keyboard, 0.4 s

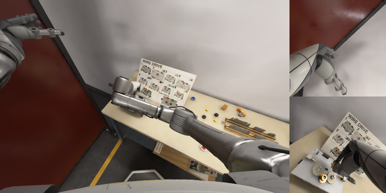R -72 622 508, 3 100 0, 47 -1 89, 2, tips 16 36 134, 18 61 135, 7 48 68, -11 46 60. L -314 147 405, 51 10 85, 85 7 -52, 104, tips 9 10 133, 25 -112 135, 6 -113 135, -11 -113 131. Base. Camera 781, 0 78 62, 100 0 0

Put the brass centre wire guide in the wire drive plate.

R> a4 f25 w1 x2 L> d1
